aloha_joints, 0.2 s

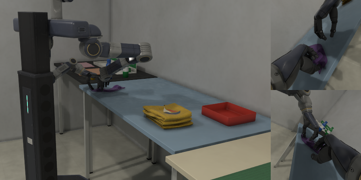R joints 27 82 -128 111 -17 -40 107, 419 52 48, 28 32 -91, 61 67 42, 20, tips 15 29 124, 21 64 125, 4 65 125, -13 65 122, -28 67 109. L joints 65 14 -54 100 59 -80 -58, 458 162 21, 17 -24 -96, -57 77 -29, 25, tips 15 -28 124, 21 -67 126, 4 -68 125, -12 -68 122, -28 -70 109. Torso joints 547. Base. Camera -1016 -1417 564, 75 61 -25, 64 -77 2
[1.127, 0.252, -0.942, 1.748, 1.021, -1.389, -1.009, 0.26, 0.015, -0.028, 0.124, 0.021, -0.067, 0.126, 0.004, -0.068, 0.125, -0.012, -0.068, 0.122, -0.028, -0.070, 0.109, 0.466, 1.424, -2.240, 1.944, -0.302, -0.706, 1.860, 0.21, 0.015, 0.029, 0.124, 0.021, 0.064, 0.125, 0.004, 0.065, 0.125, -0.013, 0.065, 0.122, -0.028, 0.067, 0.109, 0.547, 0.000, 0.000, 0.000]

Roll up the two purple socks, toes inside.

[1.118, 0.256, -0.947, 1.746, 1.010, -1.383, -0.998, 0.38, 0.015, -0.017, 0.125, 0.021, -0.075, 0.126, 0.004, -0.076, 0.125, -0.012, -0.076, 0.122, -0.028, -0.078, 0.109, 0.466, 1.425, -2.239, 1.943, -0.302, -0.705, 1.860, 0.21, 0.015, 0.029, 0.124, 0.021, 0.065, 0.126, 0.004, 0.065, 0.126, -0.013, 0.065, 0.121, -0.028, 0.066, 0.110, 0.547, 0.000, 0.000, 0.000]
